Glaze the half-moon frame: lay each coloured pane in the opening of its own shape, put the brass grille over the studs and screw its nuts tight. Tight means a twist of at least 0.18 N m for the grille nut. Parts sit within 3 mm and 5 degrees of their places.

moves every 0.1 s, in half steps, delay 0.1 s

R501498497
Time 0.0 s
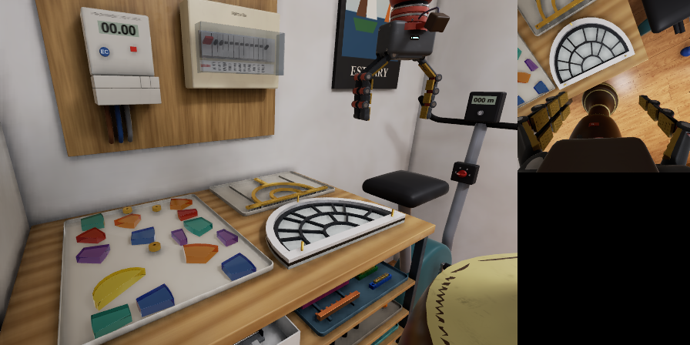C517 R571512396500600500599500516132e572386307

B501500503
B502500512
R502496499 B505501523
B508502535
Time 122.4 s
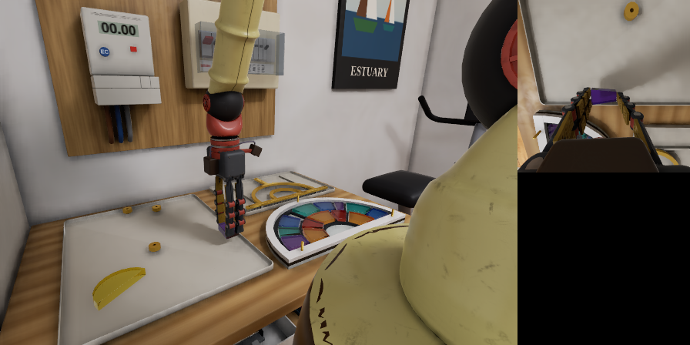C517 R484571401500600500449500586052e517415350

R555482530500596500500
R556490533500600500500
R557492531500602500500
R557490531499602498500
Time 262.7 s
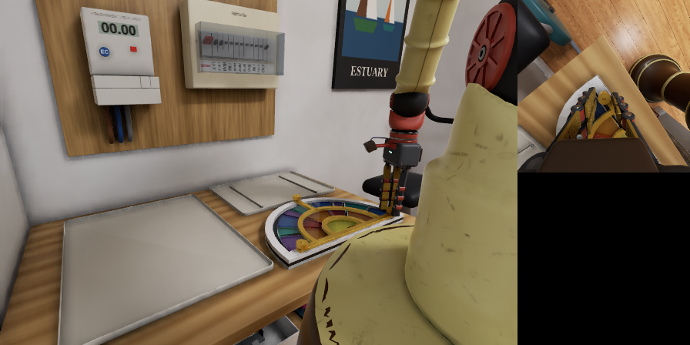C517 R592573424500600500521500402032e574420363

R501496497500388500500
R501496497500388500500
R500496496500388500500
R501496497499390498500
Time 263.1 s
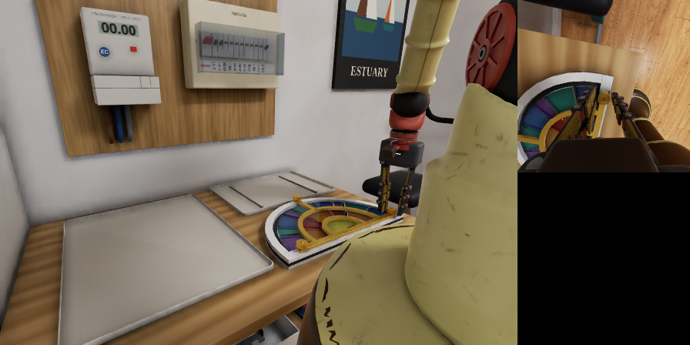C517 R592573423500600500590500456032e574420363

R501496497499390498500
R499498498500388500500
R501498497500388500500
R501496497500388500500
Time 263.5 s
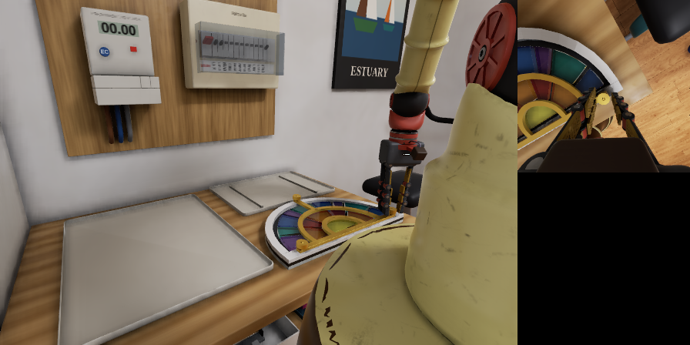C517 R592573424500600500594500534032e574420363

R501496497500388500500
R501496497500388500500
R501498497500388500500
R499496498500388500500
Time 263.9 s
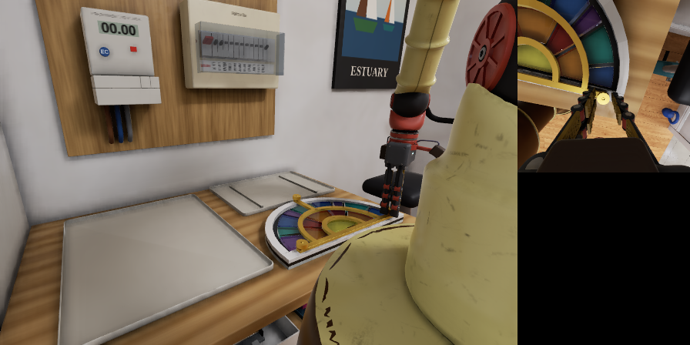C517 R592573423500600500540500591032e574420363

R499496498500388500484
R501496497500388500500
R501496497500396500500
R501496497500434500500
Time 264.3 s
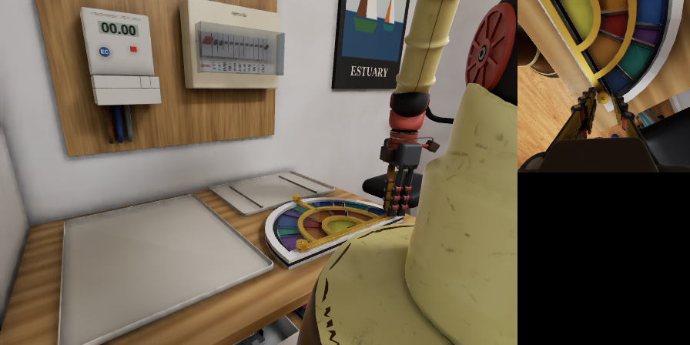C517 R592573423500600500472500596032e574420363

R499496498500474500500
hold
hold
hold
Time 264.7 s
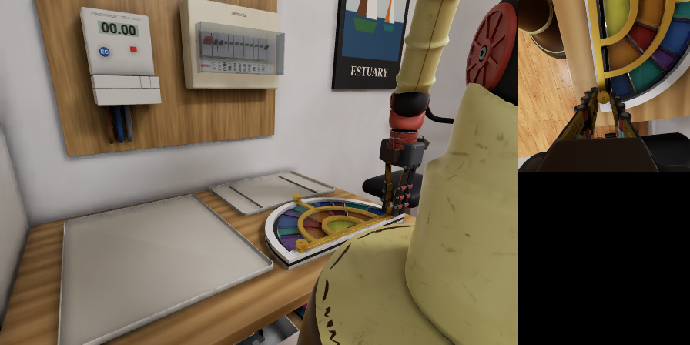C517 R592573424500600499453501588024e574420363

hold
R501498497502544499500
R501498497502590499500
R501498497500610500500
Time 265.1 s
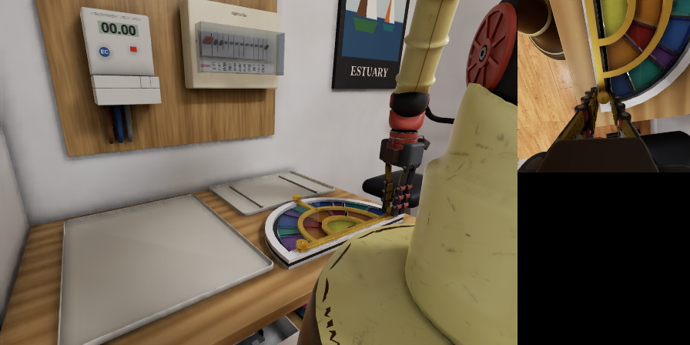C517 R592573424501600500472500596023e574420363

R501498497501612502500
R501496497500612500500
R499496498500612500500
R499496498500612500500
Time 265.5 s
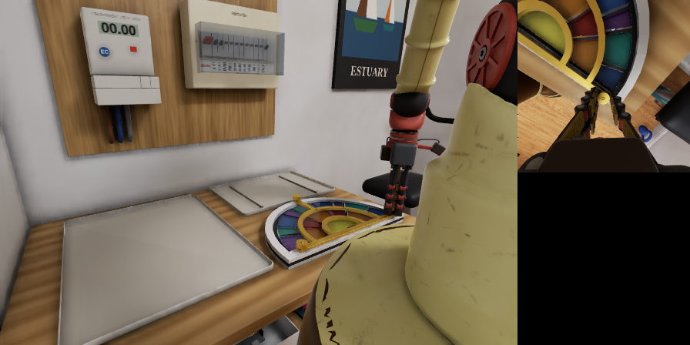C517 R592573423501600499550500587023e574420363

R499496498503612501500
R499496498502612499500
R499496498502612499500
R499496498500612500500
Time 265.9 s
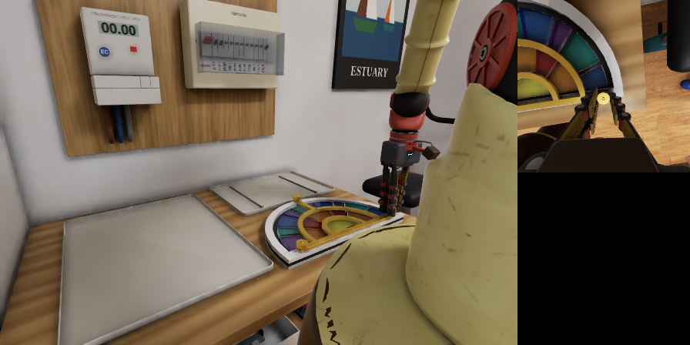C517 R592573423501600499597500524023e574420363

R499496498503612501500
R500496500502612499500
R500496500502612499500
R500496500503612501500
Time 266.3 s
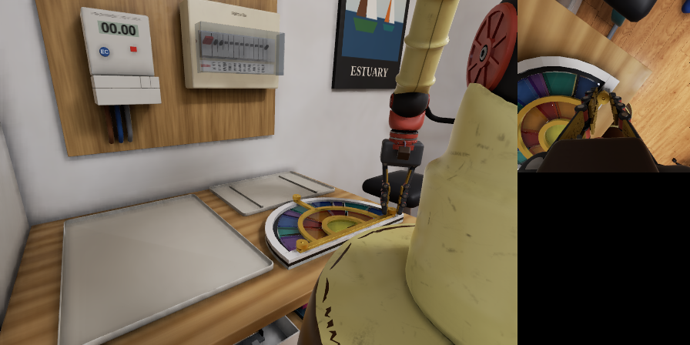C517 R592573423501600499579499438023e574420363

R500496500503612501500
R500496500502612499500
R500496500502612499500
R502496499502612499500
